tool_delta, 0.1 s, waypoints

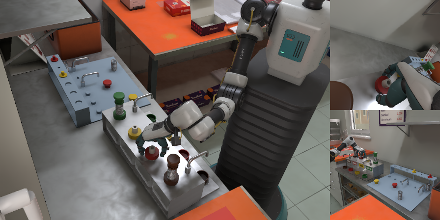R 16 897 777, 1 100 0, -98 1 19, 53, tips 15 12 125, 24 80 126, 6 81 126, -10 40 61, -21 39 55. Base. Camera 1834, 5 67 74, 100 -7 0

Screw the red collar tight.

R501501500499499442504t500498500i500502500m500502500r500500502l500500502 B500500500
